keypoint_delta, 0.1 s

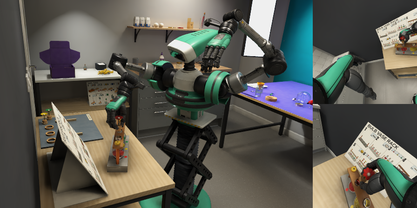R -145 464 1036, 15 98 -13, -70 1 -72, 18, tips 14 30 124, 23 62 125, 6 63 125, -10 43 56, -22 41 51. L 230 171 1004, 0 100 0, 64 0 77, 96, tips 15 12 123, 21 -106 124, 4 -106 125, -13 -107 122, -28 -104 102. Base. Camera 656, 2 32 95, 100 -5 0

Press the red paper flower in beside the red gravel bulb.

R501506499490500490510500511t501518494i499491497m500491496r500500500l501499501 L500500500 B500500500
